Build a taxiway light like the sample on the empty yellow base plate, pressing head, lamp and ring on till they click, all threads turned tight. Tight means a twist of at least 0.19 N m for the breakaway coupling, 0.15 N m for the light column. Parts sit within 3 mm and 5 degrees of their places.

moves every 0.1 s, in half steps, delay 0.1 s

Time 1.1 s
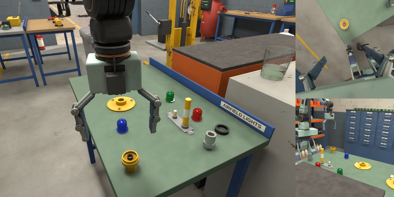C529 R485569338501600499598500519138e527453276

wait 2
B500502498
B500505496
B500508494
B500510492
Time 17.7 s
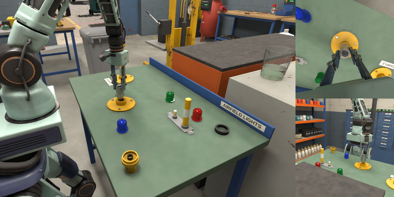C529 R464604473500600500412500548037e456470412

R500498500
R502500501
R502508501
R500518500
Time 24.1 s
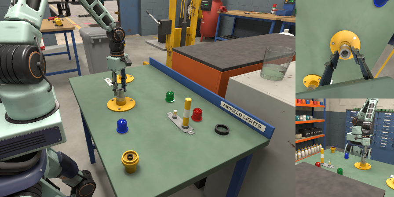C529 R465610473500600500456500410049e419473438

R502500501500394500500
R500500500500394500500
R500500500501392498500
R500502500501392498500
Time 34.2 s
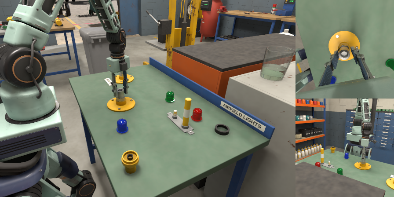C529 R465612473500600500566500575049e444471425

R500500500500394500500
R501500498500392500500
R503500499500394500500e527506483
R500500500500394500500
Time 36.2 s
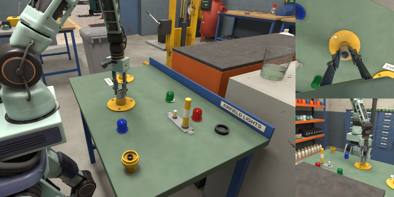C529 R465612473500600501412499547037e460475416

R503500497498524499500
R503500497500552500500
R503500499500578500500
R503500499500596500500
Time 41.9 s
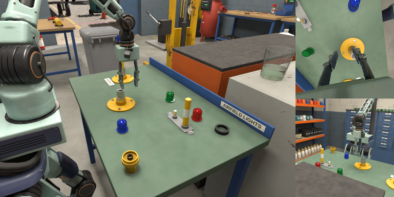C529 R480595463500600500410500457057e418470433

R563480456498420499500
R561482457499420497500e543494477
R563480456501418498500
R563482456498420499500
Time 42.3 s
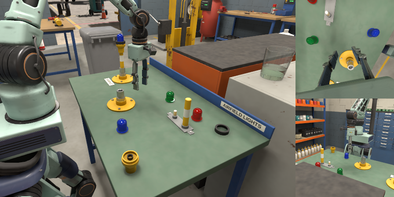C529 R493591454500600500451500413057e429467427

R563482456498420499500
R561484457498420499500
R564484454501420498500
R563484456501420498500
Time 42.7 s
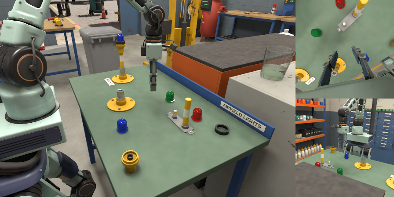C529 R507587445499600500510500401057e440466421

R563484456499418497500
R563484456498418499500
R563486456498420499500
R563488456500420500500e541514477
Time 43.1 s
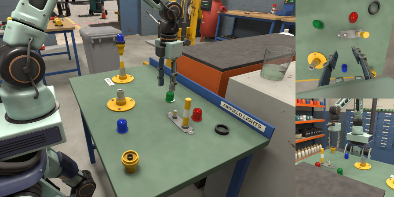C529 R524583434500600500571500430057e452468413

R563486456501420498500
R555490461499430497500
R546494466499440497500
R532500477500456500500
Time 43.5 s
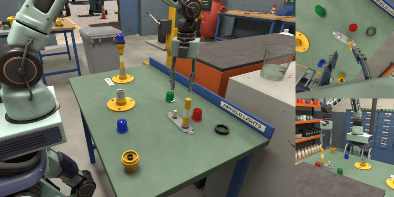C529 R535581426500600500596500474057e459471409

R522504486500472500500
R511504494498486499500
hold
hold
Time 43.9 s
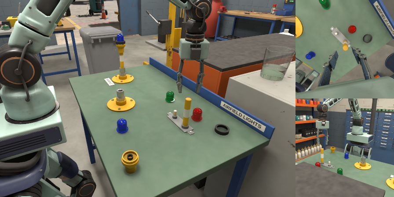C529 R541581423500600500600500498057e463473406

hold
R500514500501500498490
R502528501
R504534502
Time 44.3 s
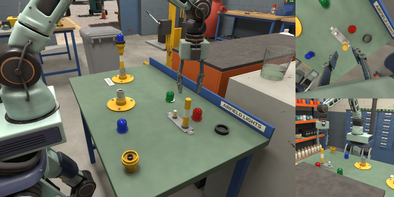C529 R541583423500600500600500498054e464473407

R502536501
R500536500
R498536499
R500530500
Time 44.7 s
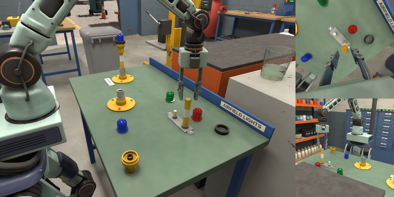C529 R541590423500600500600500498047e466476407

R500526500
R500518500
R500512500
R500506500
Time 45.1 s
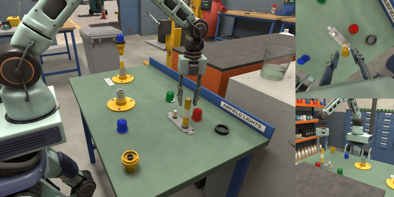C529 R541596423500600500600500498047e468478408

R500504500
hold
hold
hold
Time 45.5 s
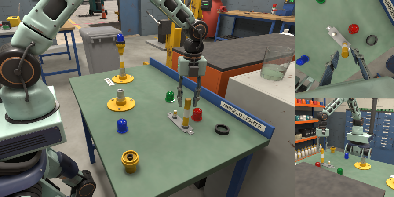C529 R541597423500600500600499498047e469478408

R500500500500500500460
R500500500500500500460
R500500500500500500460
R500500500500500500461
hold
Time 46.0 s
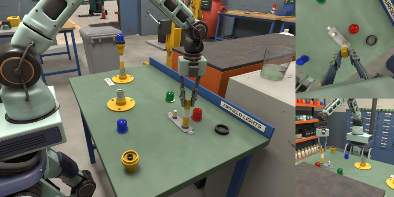C529 R541597423501600500600499498025e469478408

hold
hold
hold
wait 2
R500492500
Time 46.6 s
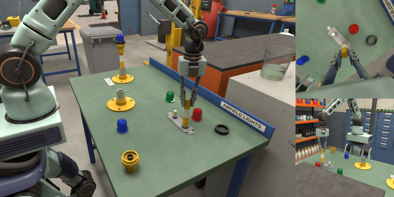C529 R541597423500600500600500498024e469478408

R500484500
R500466500500498500500
R497452503500492500500
R472448518500468500500
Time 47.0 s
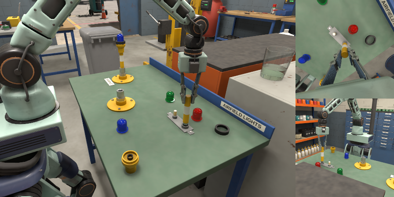C529 R541592423500600500600500499024e467476408

R449454536500442500500
R433460547499428502500e450464495
R427466551499424502500
R425470552499424502500
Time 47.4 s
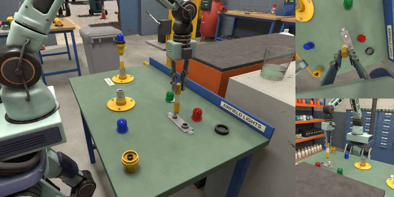C529 R529582431500600500590500543024e458469405

R425472550500424500500
R425476552500424500500
R425478552499424502500
R424478554499424502500
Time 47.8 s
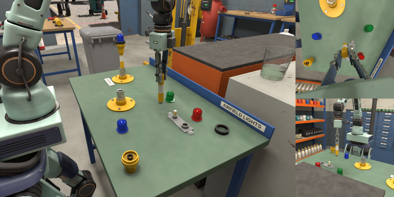C529 R512577442501600500551499586024e448462402

R422480553500424500500
R422484553500424500500
R423486556499424502500
R424486554499424502500
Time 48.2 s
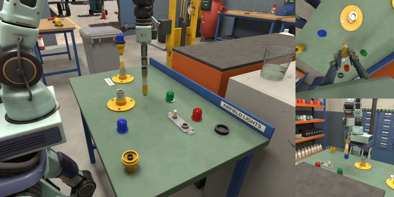C529 R493572455500600500488500599024e439458400

R421488555500422500500
R421492555500422500500
R424494554500424500500
R431500548501434503500
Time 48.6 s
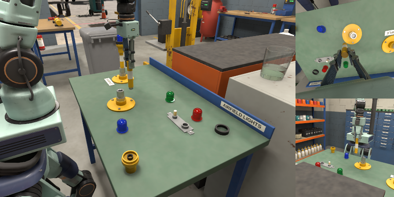C529 R477570465501600500439501579024e435457401

R444502539501446503500
R459506528500458500500
R475508517500472500500e513504501
R488506508e517502497
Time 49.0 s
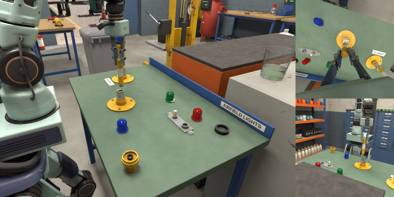C529 R466571472500600500414501551024e434457403

R499502502502498501500
hold
hold
R497508501
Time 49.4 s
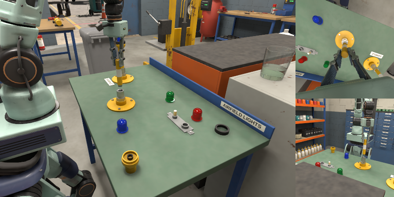C529 R465572473500600500412500548024e436458402

R497518501
R497524501
R500524500
R500520500
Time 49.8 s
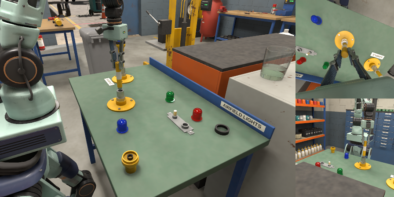C529 R465576473500600500412500548024e437458403

R500514500
R500510500
R500508500
hold
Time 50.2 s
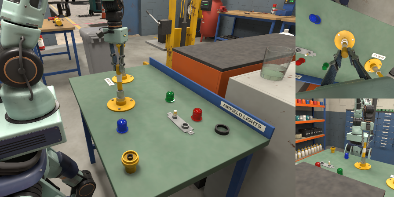C529 R465579473500600500412500548024e439459405

hold
R500504500499524502500
R499504502499550502500
R499504502499576502500
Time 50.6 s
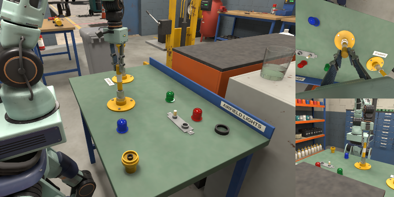C529 R465579473500600500419500559024e439459405

R497504501501596503500
R497504501502602501500
R497504501502604501500
R499504502501606503500
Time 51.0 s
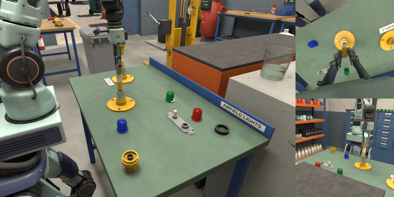C529 R465579473501600500476500597024e436459407

R499504502501606503500
R499504502502606501500
R499504502502606501500
R498504504502604501500
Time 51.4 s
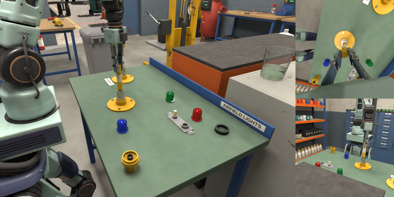C529 R465579473500600499553500585024e433459408

R498504504502604501500
R498504504502606501500
R498504504502606501500e481500509
R498504504502606501500
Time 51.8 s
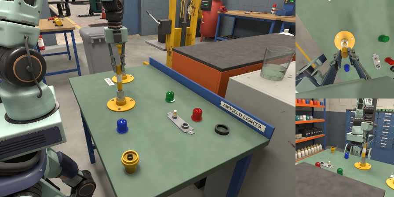C529 R465579473500600499598500522024e431459410

R498504504502606501500
R498504504502606501500
R498504504502606501500
R498504504502606501500
